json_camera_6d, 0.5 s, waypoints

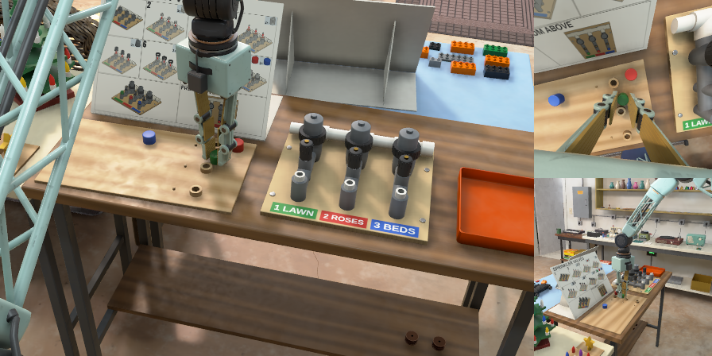R -104 -58 1366, -2 78 63, 84 36 -41, 26. Base. Camera 1662, 3 -77 -63
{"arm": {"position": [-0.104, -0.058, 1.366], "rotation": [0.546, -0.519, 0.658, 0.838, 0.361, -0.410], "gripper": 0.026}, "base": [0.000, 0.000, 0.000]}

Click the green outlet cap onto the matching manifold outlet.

{"arm": {"position": [-0.058, -0.084, 1.306], "rotation": [0.546, -0.519, 0.658, 0.838, 0.361, -0.410], "gripper": 0.016}, "base": [0.000, 0.000, 0.000]}
